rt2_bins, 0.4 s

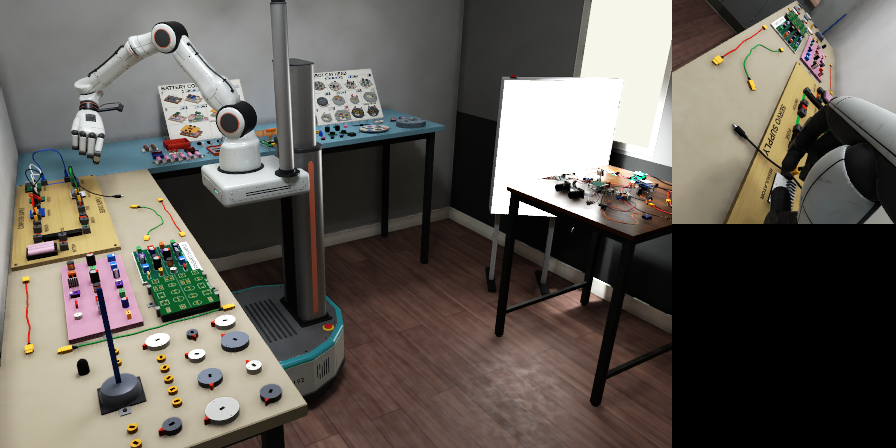R 536 -249 958, 21 6 -98, 3 100 6, 10, tips 24 44 155, 25 89 157, 9 62 105, -14 57 94, -31 56 84. Base. Camera 625 1873 1516, -42 -82 -39, -89 46 -2

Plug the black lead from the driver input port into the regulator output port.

0 122 165 119 136 184 124 237 128 128 128 128 128 128 128 128 128 128 128 128 128 128 128 128 128 128
